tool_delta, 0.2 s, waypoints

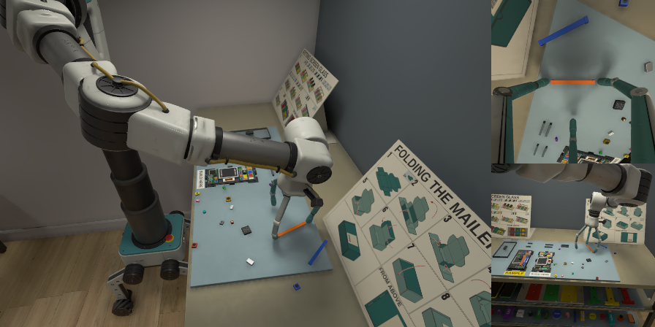R 92 603 516, -7 99 12, -100 -7 3, 113, tips 0 -63 199, 55 32 199, -55 31 200. Base. Camera 633, -2 61 79, 100 4 0

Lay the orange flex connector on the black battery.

R500499503500500500501t500500500i501500500m500500500 B500500500
